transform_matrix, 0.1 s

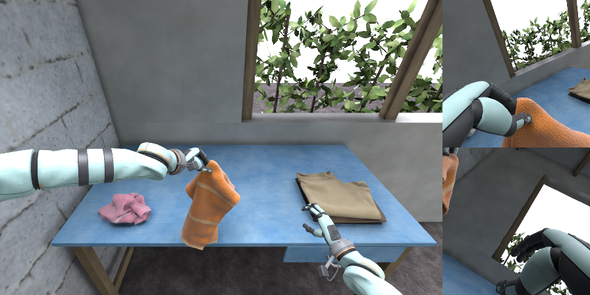R 544 -271 976, 77 38 -52, 56 0 83, 40, tips 12 13 104, 18 66 105, 4 66 105. L 591 42 1135, 16 -53 -83, -97 9 -24, 0, tips 21 -36 103, 17 -49 106, 7 -44 104. Base. Head 0 32. Camera 93 -1 1534, 84 0 -54, 0 -100 0
right matrix: -0.311 0.563 0.766 0.544 0.926 -0.003 0.378 -0.271 0.215 0.827 -0.520 0.976; gripper: 0.040; thumb: 0.012 0.013 0.104; index: 0.018 0.066 0.105; middle: 0.004 0.066 0.105
left matrix: -0.206 -0.965 0.161 0.591 -0.845 0.093 -0.527 0.042 0.494 -0.244 -0.835 1.135; gripper: 0.000; thumb: 0.021 -0.036 0.103; index: 0.017 -0.049 0.106; middle: 0.007 -0.044 0.104
base: 0.000 0.000 0.000
head: 0.001 0.550

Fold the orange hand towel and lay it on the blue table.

right matrix: -0.311 0.563 0.766 0.544 0.926 -0.002 0.378 -0.271 0.214 0.827 -0.520 0.976
left matrix: -0.246 -0.936 0.252 0.607 -0.871 0.100 -0.481 0.046 0.425 -0.338 -0.840 1.162; thumb: 0.020 -0.071 0.079; index: 0.016 -0.018 0.088; middle: 0.004 -0.033 0.097
base: 0.000 0.000 0.001
head: 0.003 0.551
